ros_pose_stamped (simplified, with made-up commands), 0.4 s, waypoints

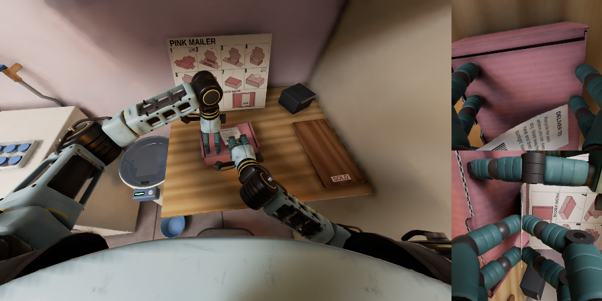R 425 -34 972, 90 19 -40, 39 8 92, 0, tips 19 -10 129, 19 1 129, -19 0 128, -19 -11 129. L 466 49 937, 4 1 -100, 100 5 4, 92, tips 18 54 131, 19 -54 131, -19 -56 131, -19 54 131. Base. Head 0 58. Camera 120 -1 1402, 53 0 -85, 0 -100 0
right_pose: {position: {x: 0.4248, y: -0.0344, z: 0.9721}, orientation: {x: 0.529, y: 0.647, z: 0.427, w: 0.346}}
right_gripper: {position: 0.0000}
right_thumb: {thumb_x: 0.0187, thumb_y: -0.0101, thumb_z: 0.1289}
right_index: {index_x: 0.0186, index_y: 0.0009, index_z: 0.1288}
right_middle: {middle_x: -0.0186, middle_y: 0.0000, middle_z: 0.1282}
right_ring: {ring_x: -0.0186, ring_y: -0.0114, ring_z: 0.1287}
left_pose: {position: {x: 0.4658, y: 0.0494, z: 0.9367}, orientation: {x: 0.689, y: 0.725, z: 0.014, w: 0.011}}
left_gripper: {position: 0.0922}
left_thumb: {thumb_x: 0.0185, thumb_y: 0.0542, thumb_z: 0.1310}
left_index: {index_x: 0.0186, index_y: -0.0542, index_z: 0.1310}
left_middle: {middle_x: -0.0186, middle_y: -0.0561, middle_z: 0.1306}
left_ring: {ring_x: -0.0186, ring_y: 0.0543, ring_z: 0.1310}
base: {forward: 0.0000, left: 0.0000, turn_left: 0.000}
head: {pan: 0.000, tilt: 1.012}

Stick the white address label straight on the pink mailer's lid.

right_pose: {position: {x: 0.4302, y: -0.0331, z: 0.9847}, orientation: {x: 0.527, y: 0.642, z: 0.434, w: 0.350}}
right_gripper: {position: 0.0005}
right_thumb: {thumb_x: 0.0186, thumb_y: 0.0000, thumb_z: 0.1244}
right_index: {index_x: 0.0186, index_y: -0.0141, index_z: 0.1198}
right_middle: {middle_x: -0.0186, middle_y: -0.0132, middle_z: 0.1199}
right_ring: {ring_x: -0.0186, ring_y: 0.0017, ring_z: 0.1228}
left_pose: {position: {x: 0.4657, y: 0.0499, z: 0.9316}, orientation: {x: 0.689, y: 0.724, z: 0.019, w: 0.015}}
left_gripper: {position: 0.0929}
left_thumb: {thumb_x: 0.0187, thumb_y: 0.0540, thumb_z: 0.1316}
left_index: {index_x: 0.0186, index_y: -0.0541, index_z: 0.1315}
left_middle: {middle_x: -0.0186, middle_y: -0.0541, middle_z: 0.1316}
left_ring: {ring_x: -0.0186, ring_y: 0.0539, ring_z: 0.1313}
base: {forward: -0.0003, left: 0.0000, turn_left: 0.000}
